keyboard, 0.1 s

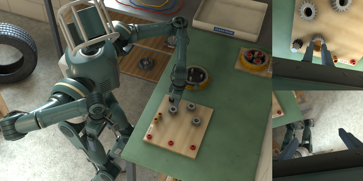R -155 1165 761, 0 100 0, -43 0 -90, 110. L 184 1408 1120, -1 100 0, -32 -1 -95, 21. Base. Camera 1500, -1 76 65, 100 2 0

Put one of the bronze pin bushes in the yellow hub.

L> d13 w19 x10
